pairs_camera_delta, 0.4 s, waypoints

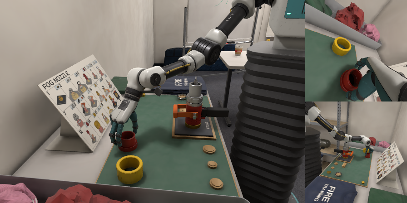R -96 129 762, 2 91 42, -60 35 -72, 77, tips 15 1 124, 24 93 125, 7 93 125, -10 40 66, -22 39 59. Base. Camera 490, -2 -91 -42

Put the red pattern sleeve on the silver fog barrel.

position x=+0 y=+0 z=+0 grip=-12 thumb thumb_x=+0 thumb_y=+6 thumb_z=+0 index index_x=+0 index_y=-6 index_z=+0 middle middle_x=+0 middle_y=-5 middle_z=+0 ring ring_x=+0 ring_y=+0 ring_z=+0 little little_x=+0 little_y=+0 little_z=+0
